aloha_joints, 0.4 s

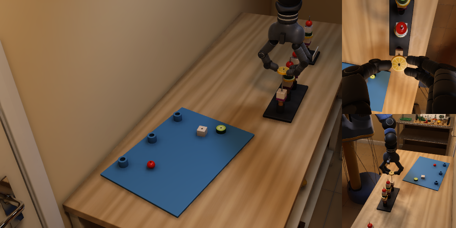R joints 11 137 -79 98 -24 38 -64, 129 -1000 173, 0 0 -100, -84 55 0, 30, tips 0 -28 158, 15 25 159, -15 24 159. Torso joints 672. Base. Camera 546 177 897, -3 -81 -58, -99 9 -8
[0.198, 2.393, -1.387, 1.713, -0.417, 0.668, -1.116, 0.20, 0.000, -0.028, 0.158, 0.015, 0.025, 0.159, -0.015, 0.024, 0.159, 0.672, 0.000, 0.000, 0.000]

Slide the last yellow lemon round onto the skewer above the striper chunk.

[0.208, 2.322, -1.411, 1.712, -0.398, 0.596, -1.106, 0.10, 0.000, -0.025, 0.157, 0.015, 0.023, 0.159, -0.015, 0.020, 0.158, 0.672, 0.000, 0.000, 0.000]
